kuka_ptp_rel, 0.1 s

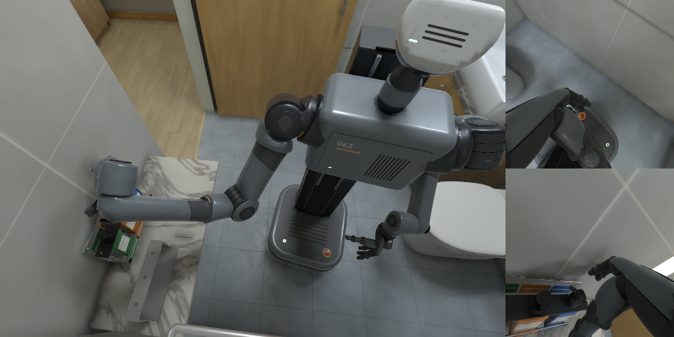R joints 33 14 54 102 -57 -102 39, 317 -652 1037, -5 -11 -99, -41 -90 11, 96, tips 16 -12 122, 29 105 124, 6 106 125, -13 40 66. L joints -55 15 -8 118 -151 50 -109, 195 139 662, 11 -76 -64, -26 -64 72, 96, tips 17 13 122, 29 -106 123, 6 -107 125, -18 -107 121. Torso joints 656. Base. Camera 510 -174 1700, -46 -15 -87, -28 96 -2

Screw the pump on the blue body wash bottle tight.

R: PTP_REL {A1 0.05, A2 0.08, A3 0.05, A4 -0.30, A5 -0.09, A6 0.04, A7 0.31}
R: SET_thumb({thumb_x 0.0, thumb_y 1.6, thumb_z 1.0})
R: SET_index({index_x -0.1, index_y -2.0, index_z 0.7})
R: SET_middle({middle_x 0.0, middle_y -2.1, middle_z 0.4})
